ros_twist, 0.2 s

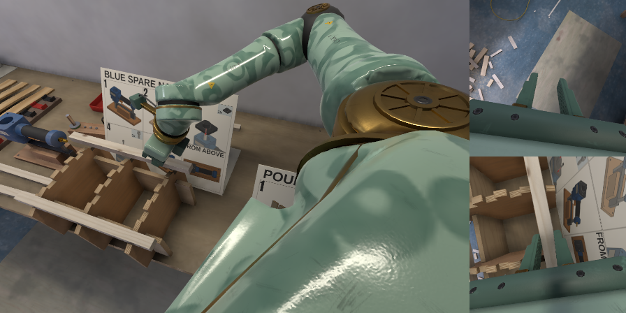R 440 -230 175, 44 13 -89, 30 -95 0, 21. L 342 412 63, 47 33 -82, 58 -82 0, 33. Base. Head -54 52. Camera 90 -61 608, 36 -51 -78, -81 -58 0

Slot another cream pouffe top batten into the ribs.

right_twist: {linear: {x: 0.001, y: 0.000, z: -0.046}, angular: {x: 0.00, y: 0.00, z: 0.00}}
right_gripper: {position: 0.000}
left_twist: {linear: {x: 0.000, y: 0.000, z: 0.000}, angular: {x: 0.00, y: 0.00, z: 0.00}}
left_gripper: {position: 0.033}
cmd_vel: {linear: {x: 0.000, y: 0.000}, angular: {z: 0.00}}
head: {pan: 0.00, tilt: 0.00}
